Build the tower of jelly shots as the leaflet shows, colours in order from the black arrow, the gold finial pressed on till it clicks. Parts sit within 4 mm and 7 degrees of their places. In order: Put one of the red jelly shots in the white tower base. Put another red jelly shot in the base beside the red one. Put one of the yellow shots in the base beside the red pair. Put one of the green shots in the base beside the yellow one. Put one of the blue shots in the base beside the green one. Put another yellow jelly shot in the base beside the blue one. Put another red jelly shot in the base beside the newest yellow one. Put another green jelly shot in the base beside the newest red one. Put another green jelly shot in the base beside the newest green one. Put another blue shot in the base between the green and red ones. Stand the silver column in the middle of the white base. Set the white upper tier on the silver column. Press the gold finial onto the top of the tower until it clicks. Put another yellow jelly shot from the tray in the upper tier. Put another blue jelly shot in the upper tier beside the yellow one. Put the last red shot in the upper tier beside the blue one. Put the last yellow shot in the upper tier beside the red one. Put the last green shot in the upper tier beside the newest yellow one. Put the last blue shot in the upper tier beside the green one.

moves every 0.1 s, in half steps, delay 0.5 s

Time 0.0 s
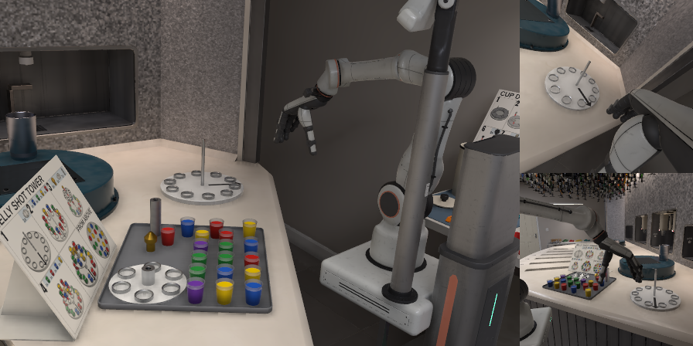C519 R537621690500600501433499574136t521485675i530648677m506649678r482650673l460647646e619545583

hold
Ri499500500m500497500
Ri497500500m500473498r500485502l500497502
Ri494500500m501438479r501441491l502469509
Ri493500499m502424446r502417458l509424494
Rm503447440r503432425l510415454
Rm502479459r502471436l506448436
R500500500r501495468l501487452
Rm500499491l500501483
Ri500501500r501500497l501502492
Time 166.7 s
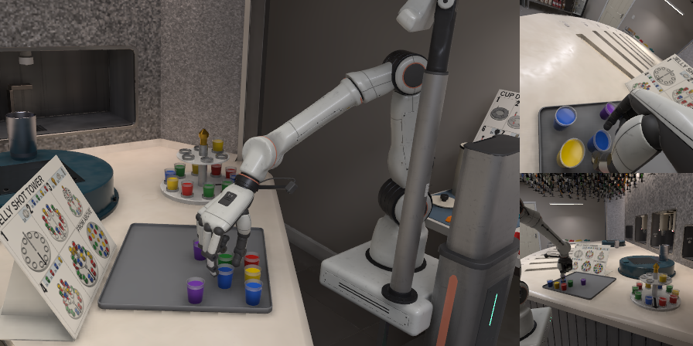C519 R490662548500600500432500427028t522532677i522600678m509562605r486557594l470556584e595544595

Rt500508498i501490497m500500496r500500496l501500497
Rt501512497i502486496
Rm500500495r500500496l501501496
R502494501i501488497m500500495r500500496l501501496
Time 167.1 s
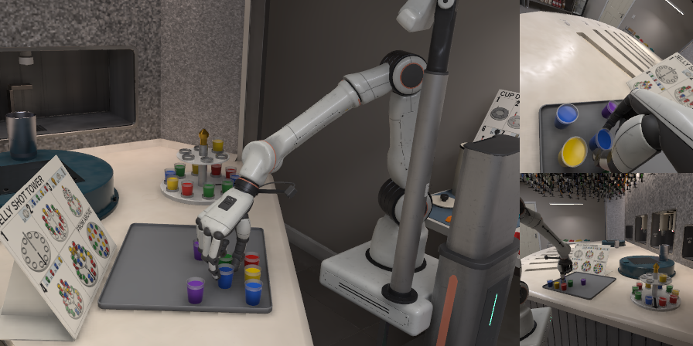C519 R490663548499600500432499427021t522537677i522595679m509562605r486557594l470556584e594544595

R502488501r500500496
R501470503m500500496r500501496l500501497
R500452504m500500496r500501496l500501497
R498432518500504500500
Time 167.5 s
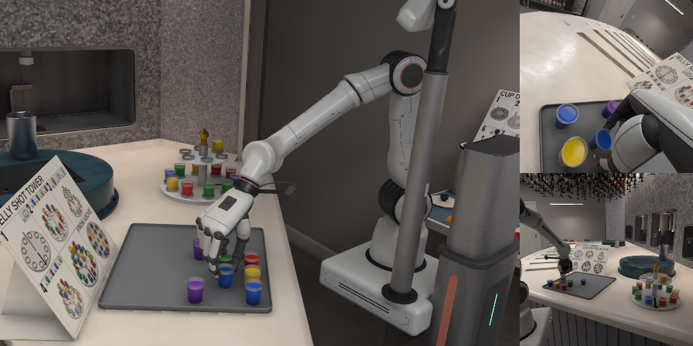C519 R490663548499600500432499427019t522537676i522593678m509562601r486557590l470556581e594544595

R494420536500508500500m500500496r499501496l500501497
R489426562500512500500m500500496l500501497
R483438582501518498500
R483450594501520498500m500502498r500502498
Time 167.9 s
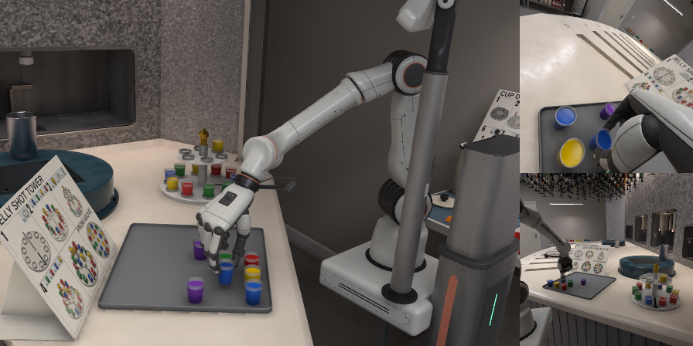C519 R490657548499600500432499427019t522537676i521593678m510562595r486558585l470558576e598543596

R481456597501522498500
R481460600501522498500
R481462600501522498500
R482462602503524499500
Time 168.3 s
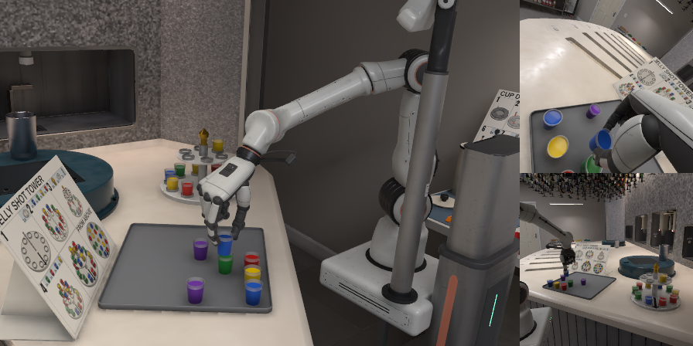C519 R488642560499600499425498434019t522537676i521593678m510562590r486559581l469559573e606543598

R481464604503526499500
R480466601503526499500
R479468603503526499500
R482468602503526499500
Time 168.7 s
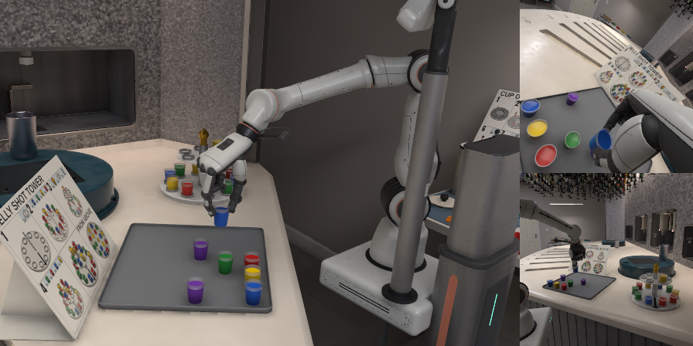C519 R483632581499600498415498447020t522537676i521593678m510564589r486560580l469559573e609543599

R481466604503528499500
R482468602503528499500
R481470604503530499500
R481470604503530499500
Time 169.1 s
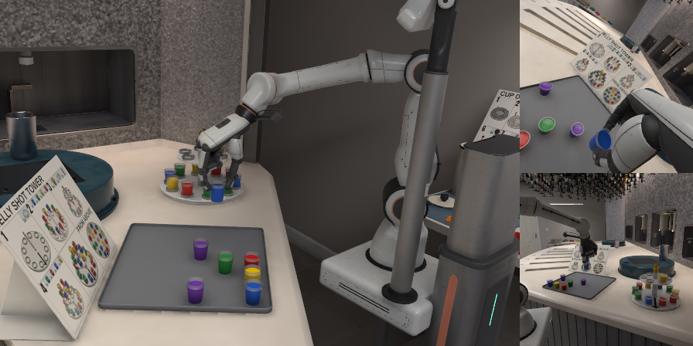C519 R479625604499600498407499465020t522537676i521593678m510564589r486560580l469559573e607543599

R482472602504530500500
R481472604504530500500
R482472602503528499500
R481472604502528501500
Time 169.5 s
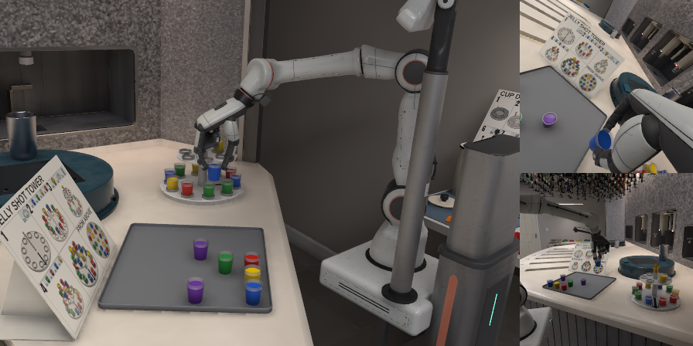C519 R474618626499600498401499485020t522537676i521593678m510564589r486560580l469559573e603543601

R482474602502530501500
R482474602504528500500
R481476604504526500500
R481476604502526501500t500512497r499501499
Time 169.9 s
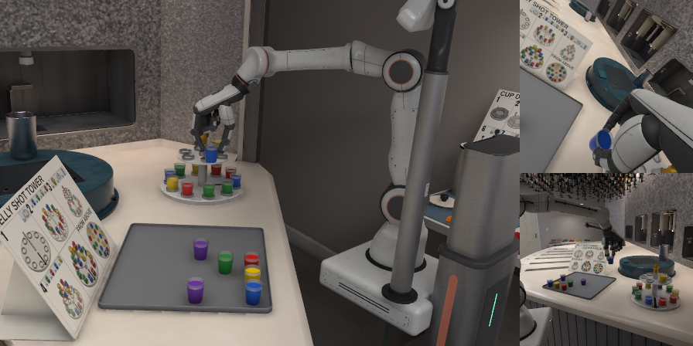C519 R470612649500600499400500508020t522537676i521593678m510564589r486560580l469559573e595544606

R481478604502526501500
R482478607503524502500
R481480604503522502500
R481482604502522501500
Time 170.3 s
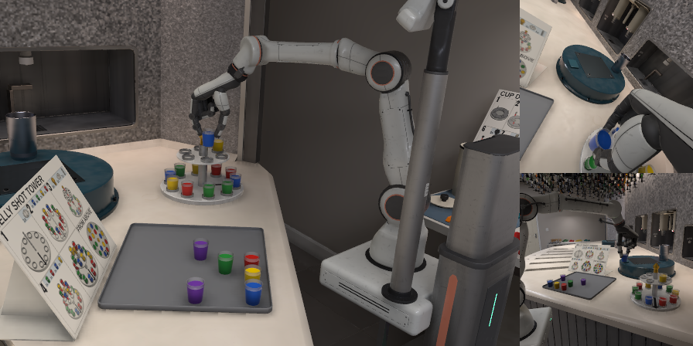C519 R465606671500600499404500528020t522537676i521593678m510564589r486560580l469559573e586547613

R482484602503520499500
R483490594504518500500
R485494583503516502500
R486504574502514501500
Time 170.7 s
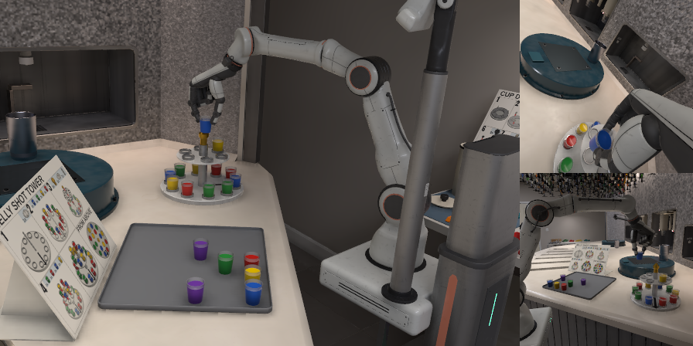C519 R461602694500600499411500545020t521537676i521593678m510564589r485561580l469559572e575553624

R489518566502512501500
R490530560502512501500
R494540543502508501500
R497558524502504501500
